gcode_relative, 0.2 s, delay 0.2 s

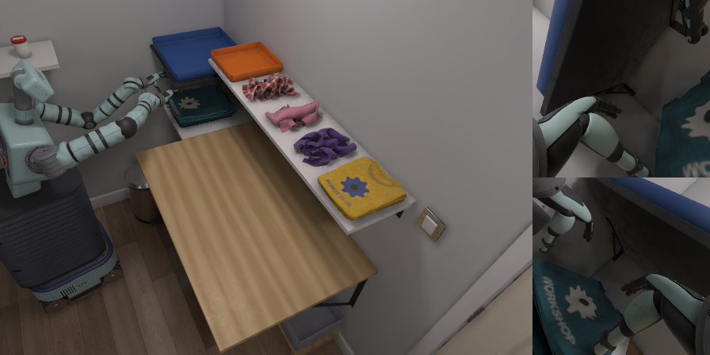R 776 25 161, 53 17 -83, 79 24 56, 81, tips 12 -11 103, 18 89 104, 3 90 105. L 803 198 164, 68 13 -72, -71 -14 -69, 81, tips 12 11 103, 18 -89 104, 3 -89 105. Base. Camera 86 -1537 1330, 46 52 -72, 79 -61 7

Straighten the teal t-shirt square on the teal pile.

T1 G91 G1 X1.6 Y0.0 Z-1.1 A0.0 B0.2 C0.0 S80.6
T2 G91 G1 X1.5 Y0.0 Z-1.2
M100 (base) -12.9 0.0 0.0
